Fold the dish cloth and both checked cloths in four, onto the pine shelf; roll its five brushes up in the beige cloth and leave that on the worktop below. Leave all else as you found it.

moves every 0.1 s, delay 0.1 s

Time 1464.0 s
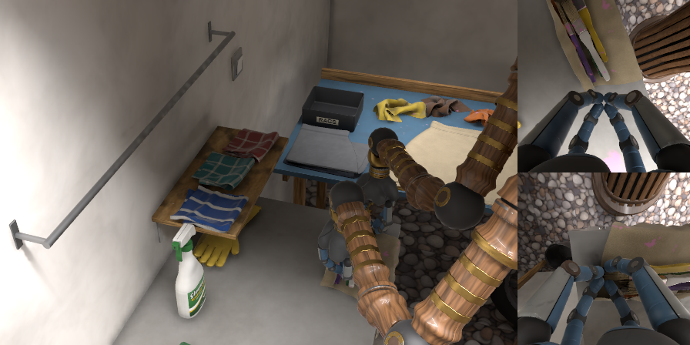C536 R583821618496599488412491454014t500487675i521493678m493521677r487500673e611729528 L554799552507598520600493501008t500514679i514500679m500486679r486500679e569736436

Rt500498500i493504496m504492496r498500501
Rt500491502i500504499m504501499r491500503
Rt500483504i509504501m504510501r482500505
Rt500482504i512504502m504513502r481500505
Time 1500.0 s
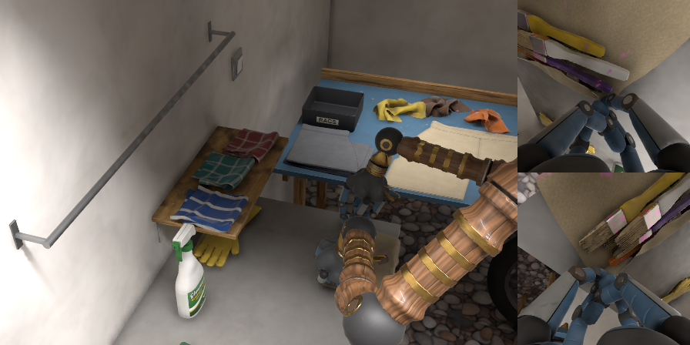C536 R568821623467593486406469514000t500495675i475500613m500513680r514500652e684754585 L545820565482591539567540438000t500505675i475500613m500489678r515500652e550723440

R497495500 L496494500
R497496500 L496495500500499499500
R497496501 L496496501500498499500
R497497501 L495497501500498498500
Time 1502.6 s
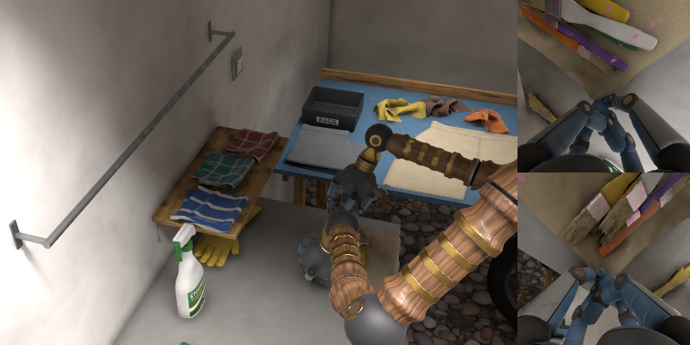C536 R559818626464592487407466517000t500495675i475500613m500513679r514500652e676755584 L535817567482591538580536453000t500505675i475500613m500489678r515500652e551724440

R491500501500502503500 L493500501502497502500
R491499501500502503500 L493500500502497502500
R491499501500502502500 L493501500502497501500
R491499501500502502500 L492501501501497501500
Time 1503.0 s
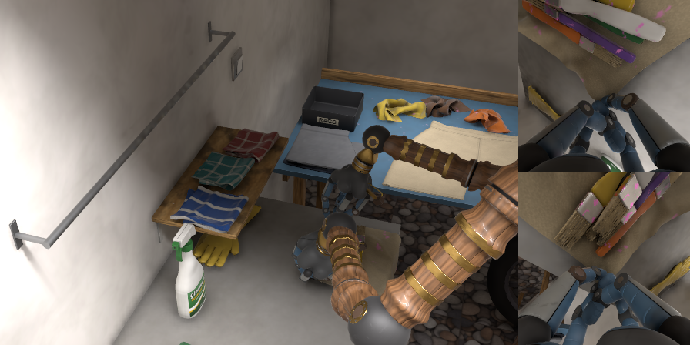C536 R554819627460591488410463520000t500495675i475500613m500513679r514500652e674755584 L531818568478589540582539458000t500505675i475500613m500489678r515500652e553726440

R492500502500502502500 L492501501501497501500
R492500502500502502500 L493500501502497501500
R492499501500502502500 L493500501502497501500
R493498501 L494500500501497500500
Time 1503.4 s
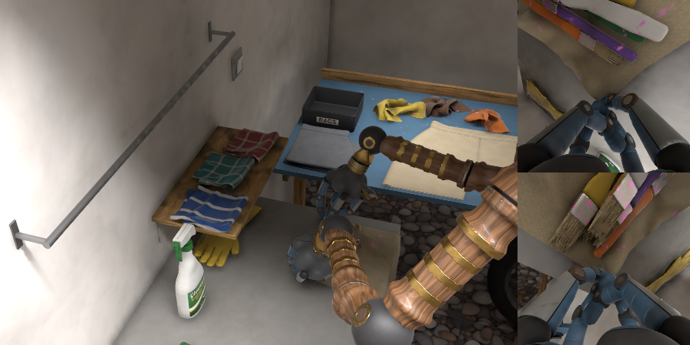C536 R550819628457590489411460523000t500495675i475500613m500513679r514500652e671755584 L527819568476588541583540462000t500505675i475500613m500489678r515500652e555727440

R494499501500501501500 L494500500501498500500
R495500501500502501500 L495500500501498501500
R496500501 L496500500
R498499500
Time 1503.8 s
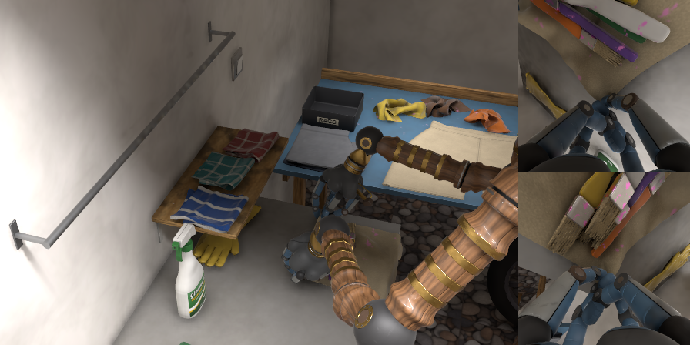C536 R546819628456589490412459525000t500495675i475500613m500513679r514500652e669756584 L524819569474587541585541466000t500505675i475500613m500489678r515500652e556728440

R500499500500500501500
hold
R501499499
hold
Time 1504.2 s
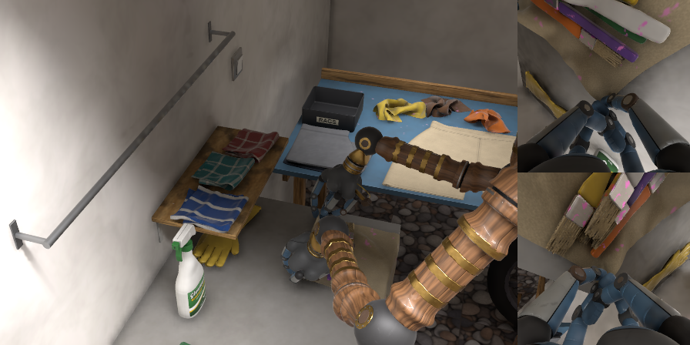C536 R546819629455589490413458525000t500495675i475500613m500513679r514500652e668756584 L524819569474587541585542466000t500505675i475500613m500489678r515500652e556728441

hold
hold
R501499500
hold
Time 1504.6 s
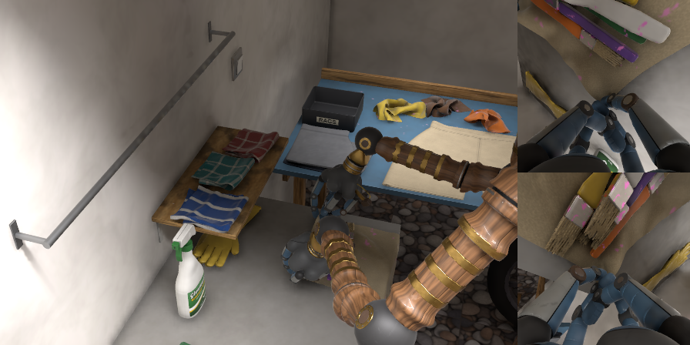C536 R546819629455589490413458525000t500495675i475500613m500513679r514500652e668756584 L524819569474587541585542466000t500505675i475500613m500489678r515500652e556728441

hold
hold
hold
hold
hold
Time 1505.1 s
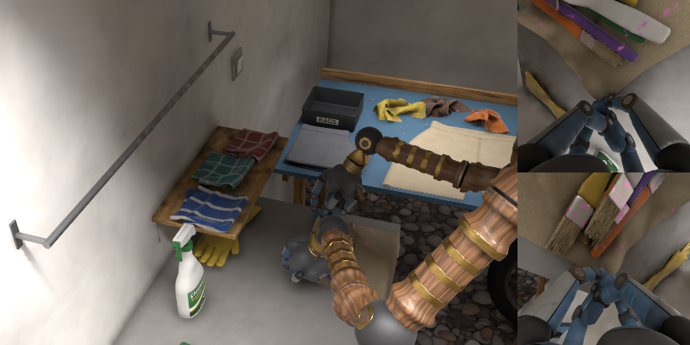C536 R546819629455589490413458525000t500495675i475500613m500513679r514500652e668756584 L524819569474587541585542466000t500505675i475500613m500489678r515500652e556728441

hold
hold
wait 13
R499499500 L499499500
R496499501 L496499501e495497504
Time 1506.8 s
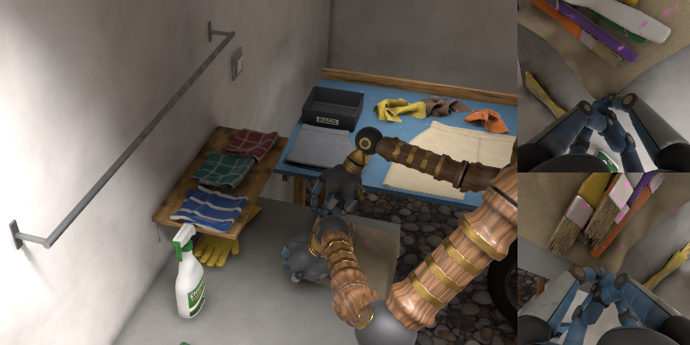C536 R546819629455589490413458525000t500495675i475500613m500513679r514500652e668756584 L524819569474587541585542466000t500505675i475500613m500489678r515500652e556728441

R494500502 L494499502e494496505
R493500502 L494500502e495497505
R493500502 L493500502e496497505
R493499502 L492500502e496497505
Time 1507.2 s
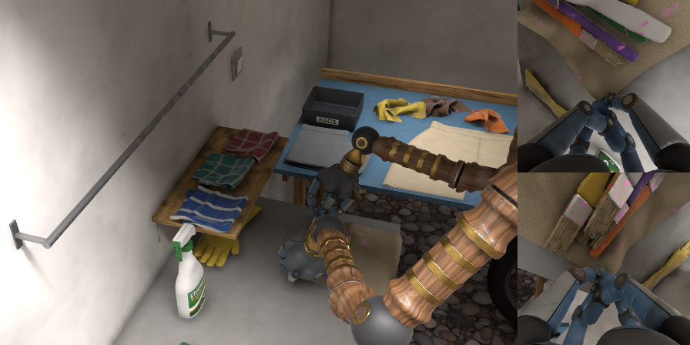C536 R543819629455589490413458525000t500495675i475500613m500513679r514500652e665756584 L521819569474587541585542467000t500505675i475500613m500489678r515500652e555727442

R492499502 L492499502e495497505
R492500502 L492499502e495498505
R493500502 L492500502e495497505
R493499502 L494500502e496497505
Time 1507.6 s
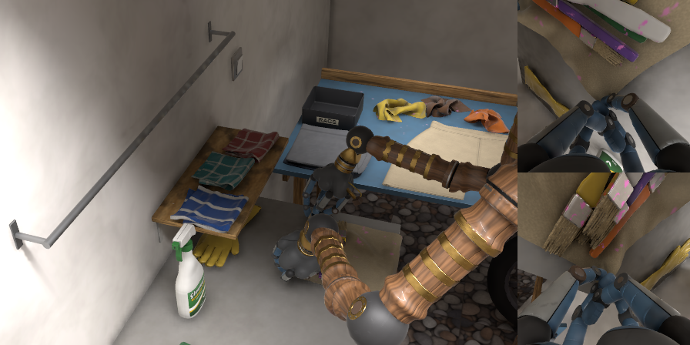C536 R539819631455589489413459525000t500495675i475500613m500513679r514500652e661755584 L517819571474587541585541467000t500505675i475500613m500489678r515500652e553726444

R495499501 L495499501e497498504
R496499501 L496499501e497498503
L498499500e497499503
R500499500 Le499499502
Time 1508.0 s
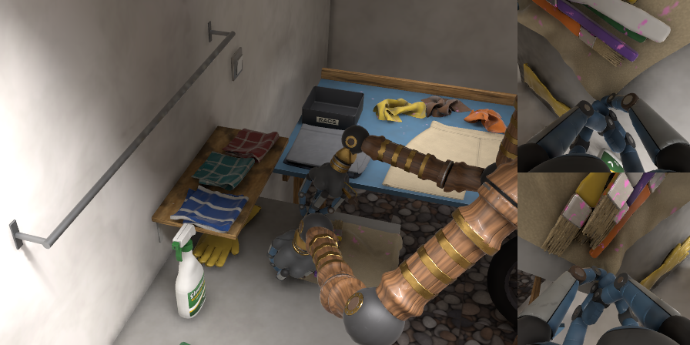C536 R536819631455589490413459525000t500495675i475500613m500513679r514500652e657755584 L514820572474587541585541466000t500505675i475500613m500489678r515500652e552725445

hold
hold
hold
hold
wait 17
